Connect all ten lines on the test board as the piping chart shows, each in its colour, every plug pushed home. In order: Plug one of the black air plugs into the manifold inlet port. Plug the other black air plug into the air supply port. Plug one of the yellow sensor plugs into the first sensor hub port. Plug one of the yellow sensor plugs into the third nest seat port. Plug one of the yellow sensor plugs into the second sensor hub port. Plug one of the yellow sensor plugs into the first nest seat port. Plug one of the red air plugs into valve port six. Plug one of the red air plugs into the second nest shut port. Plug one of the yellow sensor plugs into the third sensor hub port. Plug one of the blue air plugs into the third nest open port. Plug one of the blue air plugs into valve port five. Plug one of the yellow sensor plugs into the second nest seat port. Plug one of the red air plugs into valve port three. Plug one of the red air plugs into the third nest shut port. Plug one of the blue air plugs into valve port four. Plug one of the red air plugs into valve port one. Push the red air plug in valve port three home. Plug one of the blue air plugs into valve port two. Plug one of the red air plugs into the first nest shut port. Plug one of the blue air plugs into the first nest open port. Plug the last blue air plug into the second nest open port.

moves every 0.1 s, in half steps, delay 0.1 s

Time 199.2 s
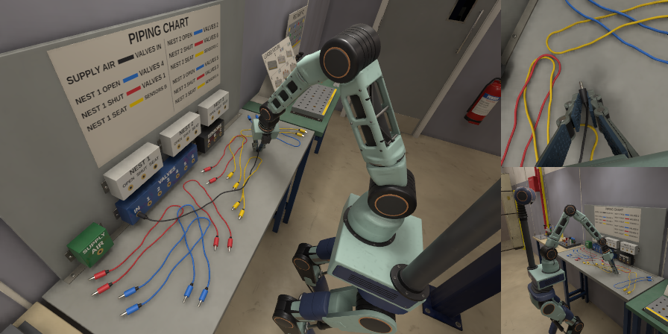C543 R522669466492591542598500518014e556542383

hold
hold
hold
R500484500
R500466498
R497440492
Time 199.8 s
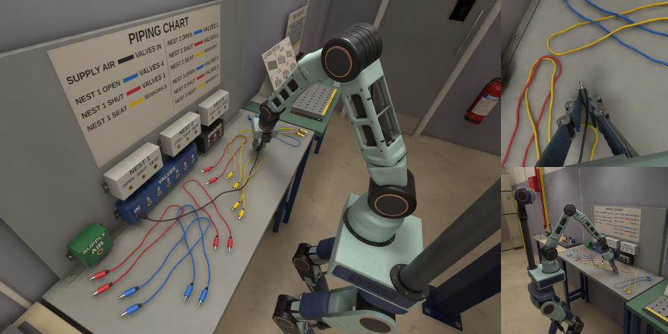C543 R522667466492590542598501518013e556541383

R490422479
R478412452500494500500
R469416427500488500500
R461426406500486498500
R457440398500484498500
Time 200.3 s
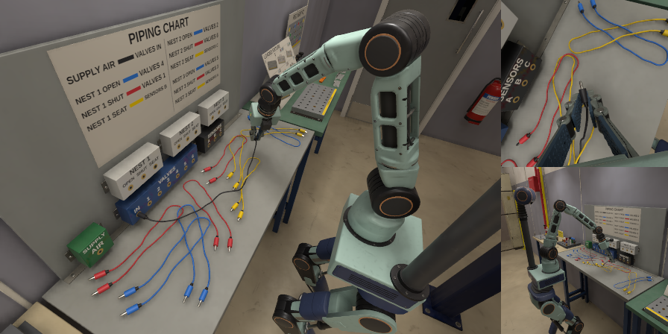C543 R517645454489590542597501524013e569532371

R452450393500480498500
R450458391498480500500
R446462386498480500500
R447466384498478500500
R445472382498478500500
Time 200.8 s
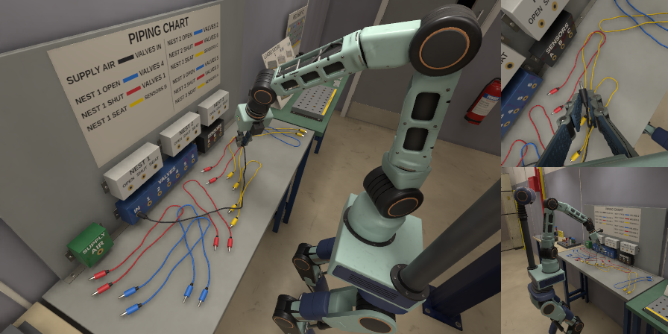C543 R503632424482590539591501541013e584527361

R443478384500478500500
R440482386500478500500
R440484386498476500500
R438488386498476500500
R436492386500476500500
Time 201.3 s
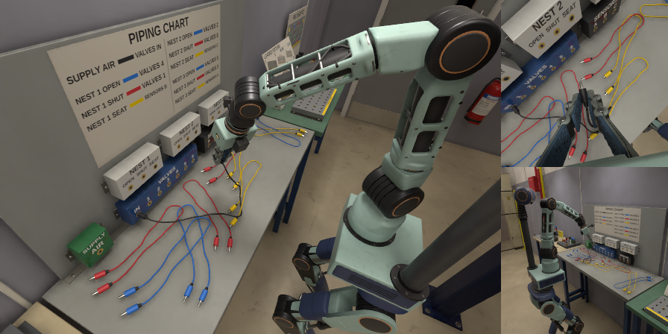C543 R489627395475590535582500558013e585527357

R436500390500478500500
R434502391498478502500
R432508393498476502500
R430512393500476502500e448522457
R425520397500478502500
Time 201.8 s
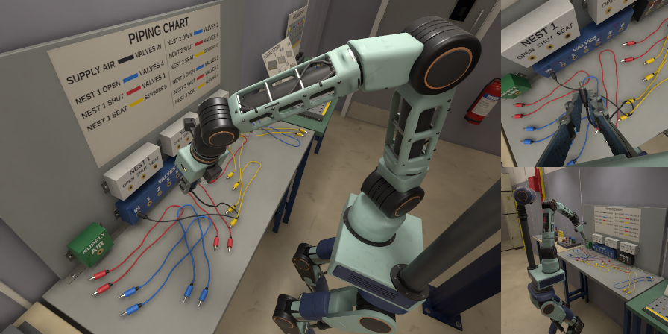C543 R470626364468590529567500574013e574530350

R425526401500480502500
R420536408498480502500
R419546416498480502500
R416558428500482502500
R417568442500484502500
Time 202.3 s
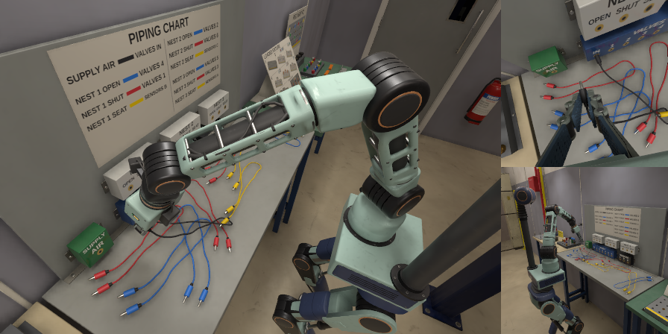C543 R449635337464590522552500586013e555541338

R423576463498486502500
R431576483498490504500
R446564497
R463548505
R477532508
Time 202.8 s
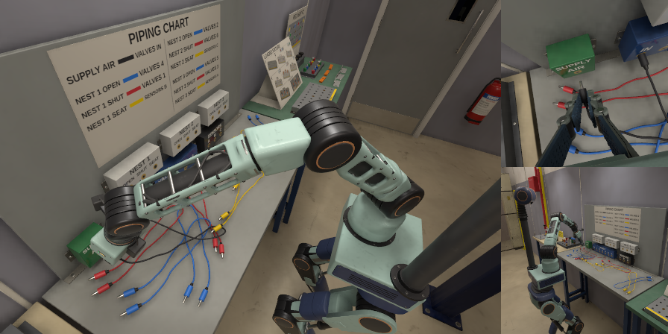C543 R429656328461590518543500591013e537559333

R485522507
R492512503
R498504502
hold
hold
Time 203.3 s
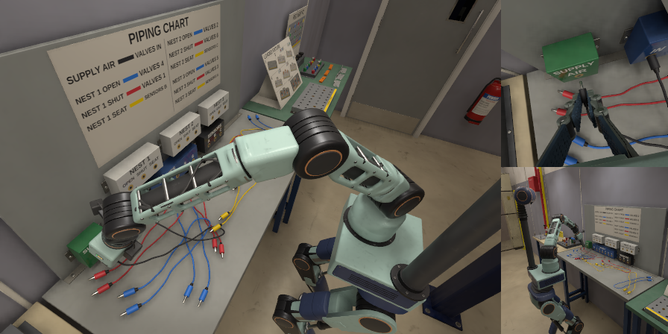C543 R426660329460590518542501591013e533564333

hold
R494500501
R490500501500498498500
R490500503
R489498505
R489500505
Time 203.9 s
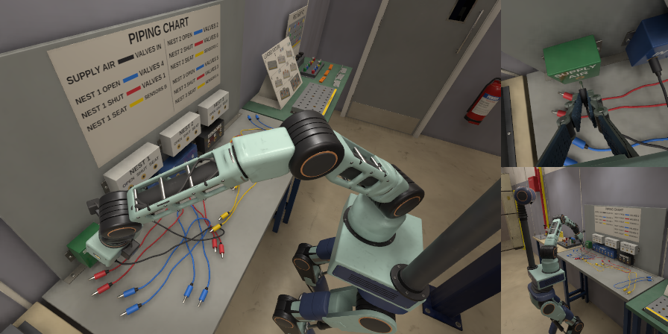C543 R424660329461590518542500591013e532565334

R487502505
R487500505
R487498505500500502500
R483498506
R477498508
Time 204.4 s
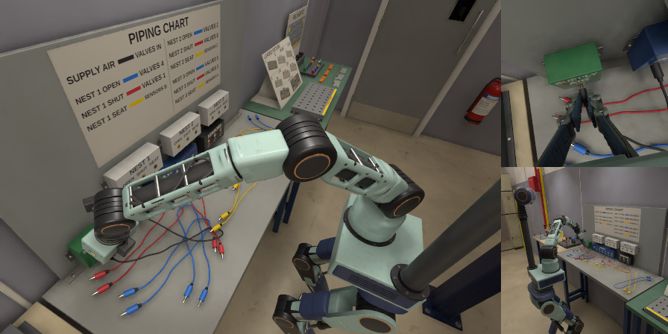C543 R422660331462591518542500591013e530567335

R475498510
R473500510
R473500510
R477498508
hold
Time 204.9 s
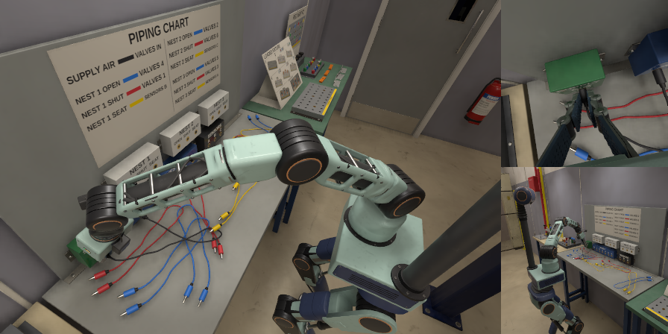C543 R419660332463591517542500591013e527571336

R479498508
R487498505
R496498500
R502498498
R504498496
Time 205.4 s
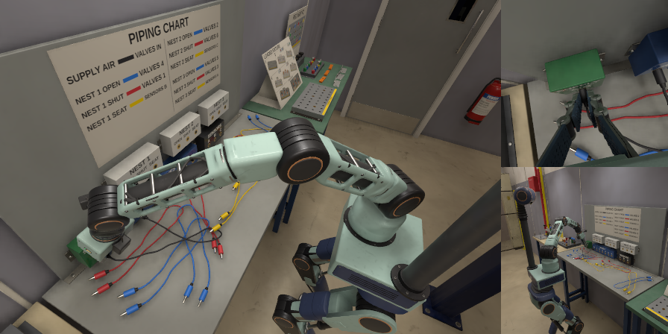C543 R419660332462591517542501591013e528570336

R504498496
hold
hold
R504498496500500500511
hold
hold
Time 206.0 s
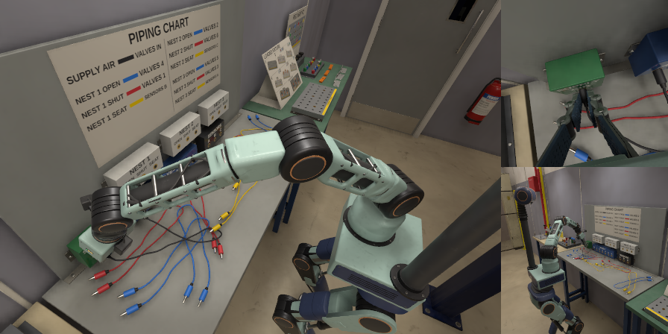C543 R420660332460590518542501591015e529568335

hold
R504494500
R510480497
R521460494
R537440493
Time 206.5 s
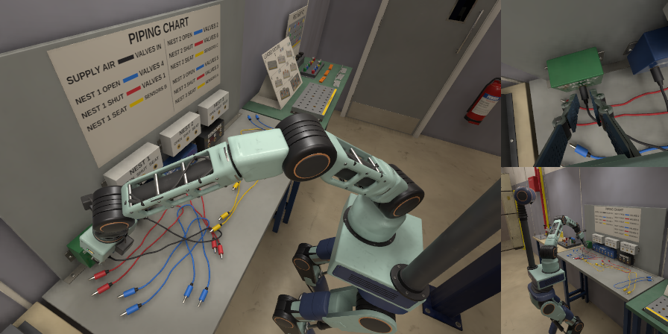C543 R421658331460590518542501591024e530566335

R552430503500494498500
R566434522500482498500
R574446547500472498500
R578460568500466498500
R575474579500462498500
